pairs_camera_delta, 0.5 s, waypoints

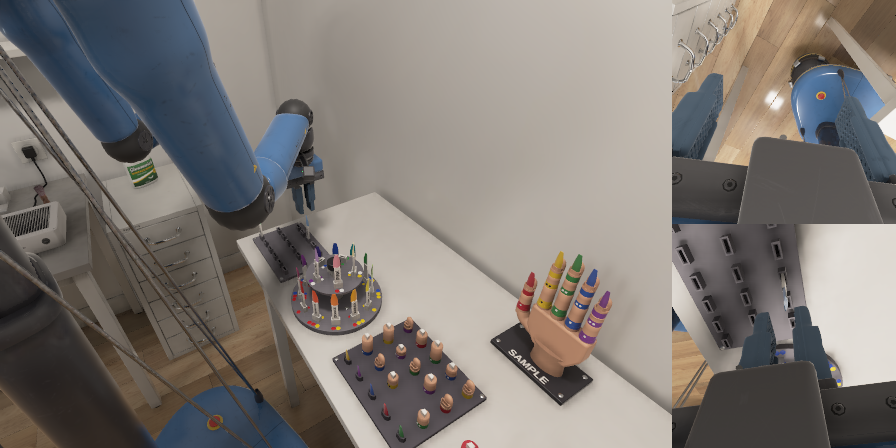R -76 -44 954, 5 82 57, 88 -31 36, 18. L -346 -229 1148, 5 81 58, 76 35 -55, 94. Base. Camera 634, -5 -81 -58

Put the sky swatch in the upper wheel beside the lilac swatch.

R: position x=+2 y=+46 z=+37 rotation rx=+0.7 ry=-0.7 rz=-0.3 | L: position x=+0 y=+0 z=-1 rotation rx=+0.1 ry=+0.0 rz=+0.0 grip=+1 | base forward=+0 left=+0 turn_left=+0.0
